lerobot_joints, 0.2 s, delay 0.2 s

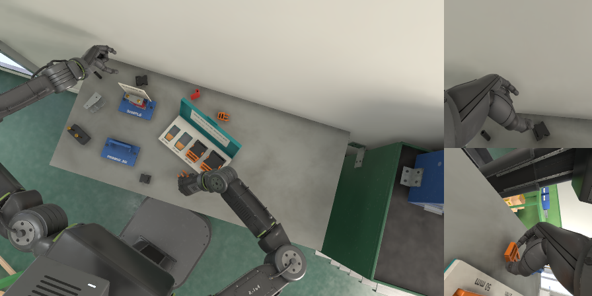R joints 63 34 -89 107 110 -58 -117, 348 22 870, 15 54 -83, -96 28 0, 21, tips 13 15 104, 13 59 105, 5 38 52, -9 36 47, -18 35 43. L joints 101 88 -111 108 54 -37 94, 539 424 999, 39 -43 -81, -74 -67 0, 37, tips 13 -5 105, 12 -73 106, 5 -37 63, -8 -34 55, -18 -33 50. Torso joints 733. Base. Camera 370 -91 1911, 14 7 -99, 56 -83 2
{"right_j1.pos": 63.5, "right_j2.pos": 34.4, "right_j3.pos": -89.5, "right_j4.pos": 107.1, "right_j5.pos": 109.6, "right_j6.pos": -58.0, "right_j7.pos": -117.5, "right_grip.pos": 26, "right_thumb_x.pos": 12.9, "right_thumb_y.pos": 15.4, "right_thumb_z.pos": 104.4, "right_index_x.pos": 12.6, "right_index_y.pos": 59.2, "right_index_z.pos": 104.9, "right_middle_x.pos": 5.3, "right_middle_y.pos": 37.9, "right_middle_z.pos": 52.4, "right_ring_x.pos": -8.8, "right_ring_y.pos": 35.8, "right_ring_z.pos": 47.3, "right_little_x.pos": -18.4, "right_little_y.pos": 35.2, "right_little_z.pos": 42.7, "left_j1.pos": 100.6, "left_j2.pos": 87.7, "left_j3.pos": -111.3, "left_j4.pos": 108.3, "left_j5.pos": 54.4, "left_j6.pos": -37.4, "left_j7.pos": 94.1, "left_grip.pos": 46, "left_thumb_x.pos": 12.9, "left_thumb_y.pos": -5.4, "left_thumb_z.pos": 104.6, "left_index_x.pos": 12.4, "left_index_y.pos": -73.3, "left_index_z.pos": 105.6, "left_middle_x.pos": 5.1, "left_middle_y.pos": -36.7, "left_middle_z.pos": 62.6, "left_ring_x.pos": -8.0, "left_ring_y.pos": -33.6, "left_ring_z.pos": 55.3, "left_little_x.pos": -18.2, "left_little_y.pos": -32.9, "left_little_z.pos": 49.7, "t1.pos": 733.1, "forward.pos": 0.0, "left.pos": 0.0, "turn_left.pos": 0.0}

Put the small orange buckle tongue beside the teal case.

{"right_j1.pos": 62.7, "right_j2.pos": 32.9, "right_j3.pos": -89.9, "right_j4.pos": 105.6, "right_j5.pos": 109.6, "right_j6.pos": -59.4, "right_j7.pos": -119.9, "right_grip.pos": 6, "right_thumb_x.pos": 13.7, "right_thumb_y.pos": 28.7, "right_thumb_z.pos": 101.4, "right_index_x.pos": 14.4, "right_index_y.pos": 46.6, "right_index_z.pos": 101.9, "right_middle_x.pos": 5.3, "right_middle_y.pos": 37.9, "right_middle_z.pos": 52.3, "right_ring_x.pos": -9.0, "right_ring_y.pos": 36.0, "right_ring_z.pos": 47.2, "right_little_x.pos": -18.1, "right_little_y.pos": 35.2, "right_little_z.pos": 42.6, "left_j1.pos": 100.6, "left_j2.pos": 87.6, "left_j3.pos": -111.3, "left_j4.pos": 108.3, "left_j5.pos": 54.5, "left_j6.pos": -37.3, "left_j7.pos": 94.1, "left_grip.pos": 46, "left_thumb_x.pos": 13.0, "left_thumb_y.pos": -5.2, "left_thumb_z.pos": 104.6, "left_index_x.pos": 12.7, "left_index_y.pos": -73.4, "left_index_z.pos": 105.8, "left_middle_x.pos": 5.1, "left_middle_y.pos": -36.7, "left_middle_z.pos": 62.7, "left_ring_x.pos": -8.0, "left_ring_y.pos": -33.6, "left_ring_z.pos": 55.4, "left_little_x.pos": -18.1, "left_little_y.pos": -32.9, "left_little_z.pos": 49.8, "t1.pos": 733.1, "forward.pos": 0.0, "left.pos": 0.0, "turn_left.pos": 0.0}
